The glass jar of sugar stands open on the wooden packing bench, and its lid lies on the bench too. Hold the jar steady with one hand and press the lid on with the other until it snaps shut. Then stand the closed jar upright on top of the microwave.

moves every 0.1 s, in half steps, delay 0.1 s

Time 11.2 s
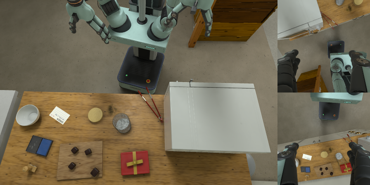C568 R435654390500600500596500471152t500408677i515590678m485590678e424620470 L549638384500600500404500530152t500592677i515409678m485409678e553612461

hold
R499506494t500504500i500497500m500497500 L491506494498500502500t500496500i500504500m500504500
R496516483t500507500i500493500m500493500 L480516481491502502500t500493500i500507500m500507500
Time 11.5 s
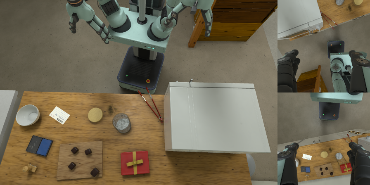C568 R435654390500600500596500471152t500408677i515590678m485590678e424620470 L549638384500600500404500529152t500592677i515409678m485409678e553612461

R493530468498498502500t500510500i500490500m500490500 L464526467487502505500t500490500i500510500m500510500
R491538459496496501500t500507500i500496500m500496500 L450534458482502508500t500496501i500503501m500503501
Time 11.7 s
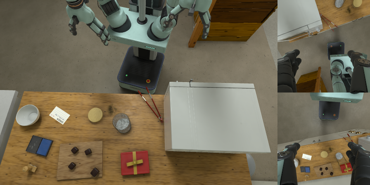C568 R435656387500600500596500471148t500414677i515585679m485585679e424620469 L546640381499600496405500530149t500587677i515415678m485415678e553612462

R490544453t500508503i500494502m500494502 L442540450477502509500t500502500i500499500m500499500e522500519
R488550446494498501500t500497500i500500499m500500499 L437544444473502510500t500501500i500501500m500501500e528500519
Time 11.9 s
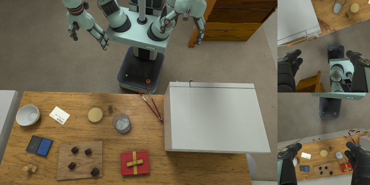C568 R434660383500600499596500472140t500419677i515581679m485581679e423622467 L541644377496599490405499531143t500583677i515418679m485418679e554612463

R487556440494496501500t500500499i500497499m500497499 L433548442473502512500t500497499i500503499m500503499
R488558438494496501500t500500498 L431548441472504514500i500503499m500503499
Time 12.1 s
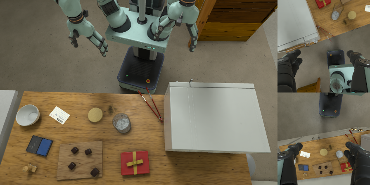C568 R432666376499600497596500473138t500419678i515579679m485579679e423623464 L534649370492598481405499532144t500585677i515418679m485418679e556612465

R486560437494496501500t500503499i500498500m500498500 L428548436470504514500t500491502i500505501m500505501
R486562437494496501500t500509502i500492502m500492502 L429552434468504513500t500501500i500501500m500501500
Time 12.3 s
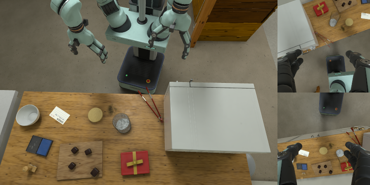C568 R431673370499600495597500475136t500420677i515578678m485578678e423626459 L526654364488595472406498533139t500581677i515420678m485420678e557612466

R486564437493496503500t500500499i500499500m500499500 L427554436468504513500t500500501i500502501m500502501e510502500
R488564438491496502500t500503500i500497500m500497500 L428556436470504514500t500492501i500508501m500508501e521504490
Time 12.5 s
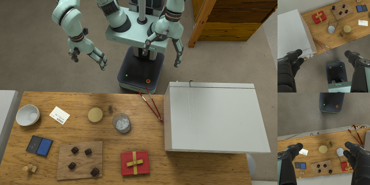C568 R429679363499600494597500476129t500424678i515575679m485575679e422628455 L519660357483591462406497535135t500580678i515422679m485422679e557612466

R489564440t500497499i500503499m500503499 L434560438470502514500t500501499i500499499m500499499e525506479
R488562444494498501500 L439560443471502512500t500501499e524506475
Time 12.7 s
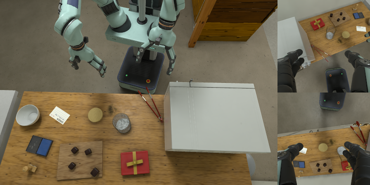C568 R428686356498600491597500477129t500423677i515575679m485575679e422631451 L511666350479586454407497536128t500577678i515425679m485425679e559612465

R487560448494496501500 L442560450473504512500i500495499m500495499e505504479
R488558452494496501500 L445562454475504513500t500502499
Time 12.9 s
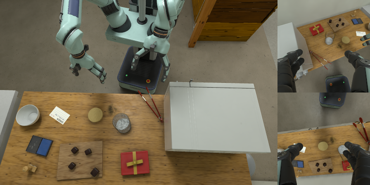C568 R427693350498599490598500478132t500422677i515576678m485576678e422635446 L505673344476581446407497537134t500579677i515422678m485422678e560613462

R486558454494496501500 L449566455475504513500
R488558452494496501500 L453568456473504510500
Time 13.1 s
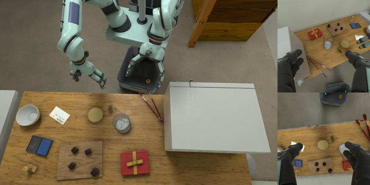C568 R426699345498599488598500480133t500421677i515577678m485577678e421638443 L499679340472575440408496539136t500580677i515421678m485421678e558613461

R489556457494498501500 L461568462475504509500
R491552461494498501500 L468566468477502509500
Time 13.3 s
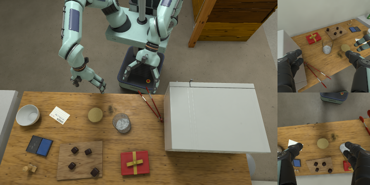C568 R425706340498599486598499481133t500421677i515577678m485577678e421642439 L494686335469568434409497540137t500580677i515421678m485421678e553613459

R492548465496498501500 L472564471479502510500
R492550465496498501500 L473568473479504510500
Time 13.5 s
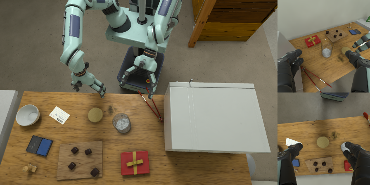C568 R424711336498599485598499482133t500421677i515577678m485577678e420645436 L491693331466562429409497541137t500581676i515421678m485421678e549613455

R490552463496498501500 L475574474479504510500
R490554463496496501500 L477576476479502510500e454520440
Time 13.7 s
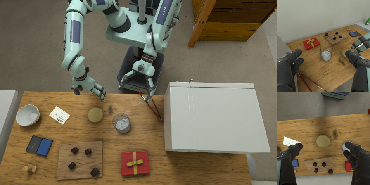C568 R423717332498599483598499482133t500421677i515577678m485577678e420648433 L488700328463555425409497542137t500581676i515421678m485421678e546614450

R490556465496496501500 L478578479480502508500
R490554465494498501500 L477580482480504508500e447534426
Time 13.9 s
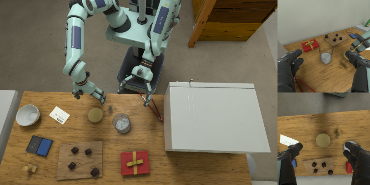C568 R422722328497598482599500484133t500421677i515577678m485577678e420652430 L485708326461549422410497543137t500581676i515421678m485421678e542616444

R492554465494498501500 L483582484479504510500e460542415
R493554468496496501500 L489582485477504509500e469552405
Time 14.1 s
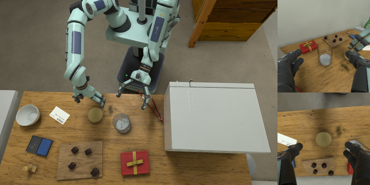C568 R420728325497598480599499484133t500421677i515577678m485577678e419656428 L483716324459542419410498544137t500581676i515421678m485421678e536620437

R491554469496496501500 L489584485477502509500e476564398
R490552471496498501500 L491582488479502510500e474574400
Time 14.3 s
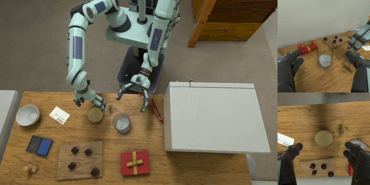C568 R420734321497598479599500486133t500421677i515577678m485577678e419660425 L481724322457534416411499545137t500581676i515421678m485421678e532625427

R492550473496498501500 L492582490479504510500
R493542478496498501500 L495568495482504508500
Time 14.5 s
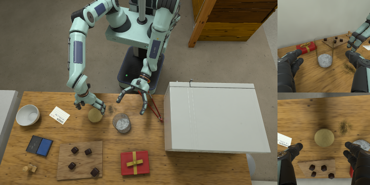C568 R419740318497597478599500486133t500421677i515577678m485577678e419664423 L480733321456526414411499546137t500581676i515421678m485421678e529632416

R493532484 L497552497487502505500
R496516491 L498528500491502502500
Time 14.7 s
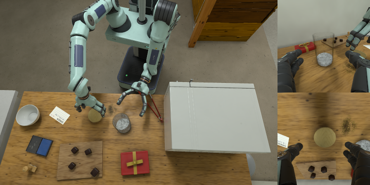C568 R418744316497597477599500487133t500421677i515577678m485577678e419667421 L480740320454520413412500547137t500581676i515421678m485421678e526641408

L500510500
hold
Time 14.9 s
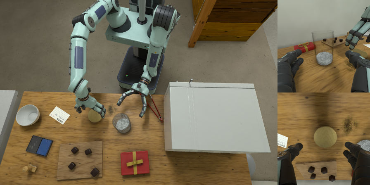C568 R418746315497597477599500487133t500421677i515577678m485577678e419669420 L480742320454518413412500547137t500581676i515421678m485421678e525645404

hold
R500500500
hold
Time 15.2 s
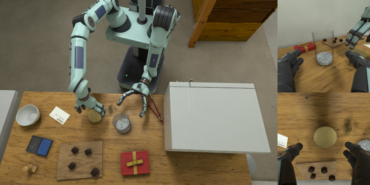C568 R418746315497597476599500487133t500421677i515577678m485577678e419669420 L480742320453518413412500547137t500581676i515421678m485421678e525645403

hold
hold
L498498500
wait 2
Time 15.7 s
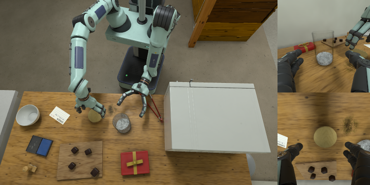C568 R418746315497597476599500487133t500421677i515577678m485577678e419669420 L480742320453518413412500547137t500581676i515421678m485421678e525645403

hold
R504512501t500504500i500498500m500498500 L492500482t500496500i500502500m500502500
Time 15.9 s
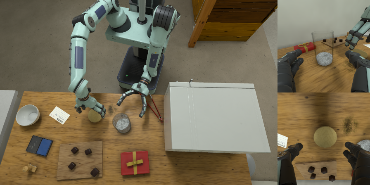C568 R418746315497597476599500487133t500421677i515577678m485577678e419669420 L480742320453518413412500547137t500581676i515421678m485421678e524645404

R505528503t500507500i500495500m500495500 L482500463t500493500i500506500m500506500e482512496
R505546503 L468504441t500494500i500509500m500509500e473522492
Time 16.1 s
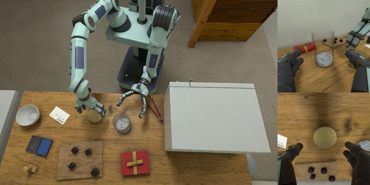C568 R418747315497597476599500487130t500423677i515576678m485576678e419669420 L478742317453517413412500547134t500579677i515422678m485422678e524646403

R505552503t500503500i500495500m500495500 L461506429t500497500i500505500m500505500e471530485
R503550503i500495500m500495500 L463508430t500499500i500505500m500505500e473532482
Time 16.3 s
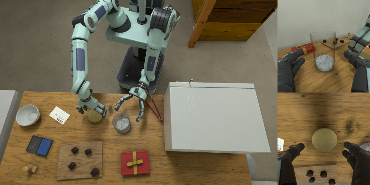C568 R419753316497597476599500487122t500427677i515573678m485573678e418670420 L475743310453517413412500548124t500574676i515428678m485428678e521648402

R502542502t500501500i500495500m500495500 L470510442t500499500i500504500m500504500e477530484
R500532502t500502500 L479510458t500498500
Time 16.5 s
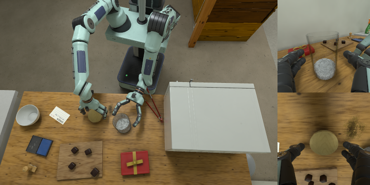C568 R419758316497597476599500487119t500428677i515570678m485570678e418671419 L471744303453517413412500548122t500574677i515429678m485429678e519651401

R500520500t500503500 L488506473t500496500
R500508500t500501500 L495502487t500499500i500502500m500502500
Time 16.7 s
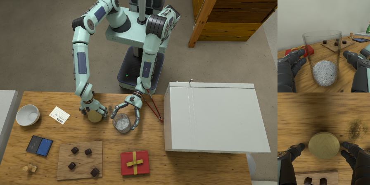C568 R419761316497597476599500487116t500429677i515568678m485568678e417673419 L469745299453517413412500547118t500573677i515432678m485432678e517654399

Rt500506501i500493501m500493501 Lt500494501i500506501m500506501
Rt500501500i500499500m500499500 Lt500498500i500499500m500499500
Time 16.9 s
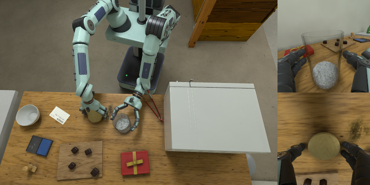C568 R419762316497597476599500487115t500430677i515567678m485567678e417673419 L468745298453517413412500547116t500571677i515432678m485432678e516655399

Rt500504500i500497500m500497500 Li500499500m500499500
Rt500499499i500500499m500500499 Li500501500m500501500
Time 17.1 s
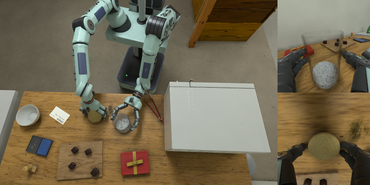C568 R419761316497597476599500487109t500432677i515564679m485564679e417673419 L468745298453518413412500547112t500569677i515434678m485434678e516655399

Rt500503500i500496500m500496500 Lt500497500i500506500m500506500
Rt500505500i500493500m500493500 Lt500493500i500509500m500509500
Rt500509500i500490500m500490500 Lt500490500i500511500m500511500
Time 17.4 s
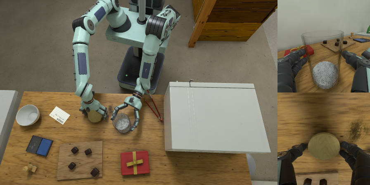C568 R419761316497597476599500487108t500433677i515563678m485563678e417673419 L468745298453518413412500547111t500569677i515435678m485435678e516655399

Rt500511500i500489500m500489500 Lt500490500i500511500m500511500
Rt500509500i500488500m500488500 Lt500492500i500512500m500512500
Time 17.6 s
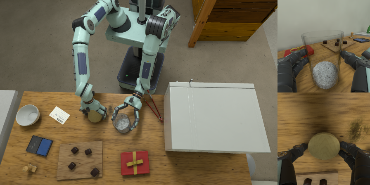C568 R419761316497597476599500487098t500438677i515558678m485558678e417673419 L468745298453518413412500547099t500563677i515441678m485441678e516655399

Rt500502500i500497500m500496500 Lt500499501i500503500m500504500
Rt500515499i500488499m500487499 Lt500485500i500512499m500513499
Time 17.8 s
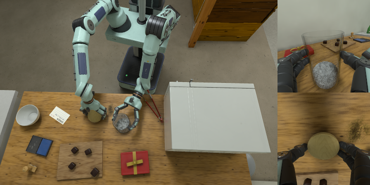C568 R419761316497597476599500487093t500439677i515555678m485555678e417673419 L468745298454518413412500547094t500561677i515444678m485444678e516655399

Rt500530497i500479498m500479498 Lt500471498i500521498m500521498
Rt500534496i500475497m500475497 Lt500466496i500524497m500525497
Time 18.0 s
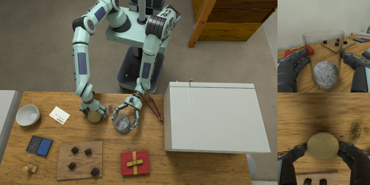C568 R419761316497597476599500487092t500440677i515554678m485554678e417673419 L468745298453518413412500547094t500561677i515445678m485445678e516655399

Rt500537495i500472496m500471496 Lt500463494i500529496m500529496
R502500500i500471496 Lt500464495m500530496
hold
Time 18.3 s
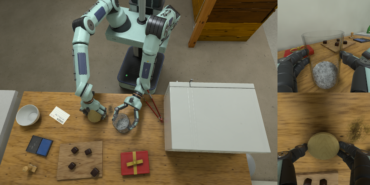C568 R419761316497597476599500487090t500441677i515553678m485554678e417673419 L468745298453518413412500547092t500559677i515445678m485445678e516655399

Lt500465495
hold
R500496500 L500498502
